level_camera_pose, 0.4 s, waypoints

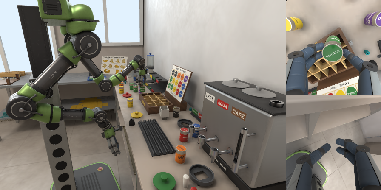R -144 618 772, 41 78 -47, -10 -48 -87, 12, tips 0 -15 146, 12 14 147, -12 14 147. L -1 415 1444, 0 100 0, 41 0 91, 40, tips 0 28 145, 12 -29 146, -12 -29 147. Base. Camera 1358, 0 34 94, 100 0 0
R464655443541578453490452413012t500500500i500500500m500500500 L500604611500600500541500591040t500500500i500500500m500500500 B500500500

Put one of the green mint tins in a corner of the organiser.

Ri500499500 L505602613501600499541500591026t500486497i500511498m500512498
